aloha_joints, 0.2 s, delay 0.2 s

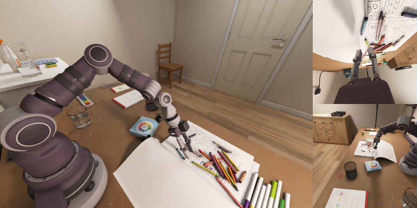R joints -15 58 -47 95 -8 23 -106, 297 -188 822, 11 -54 -83, 98 18 1, 18. Camera 62 -277 1156, 58 59 -55, 71 -70 0
[-0.255, 1.016, -0.826, 1.655, -0.144, 0.399, -1.854, 0.19]

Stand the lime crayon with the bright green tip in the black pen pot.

[-0.208, 1.056, -0.833, 1.606, -0.157, 0.379, -1.884, 0.19]
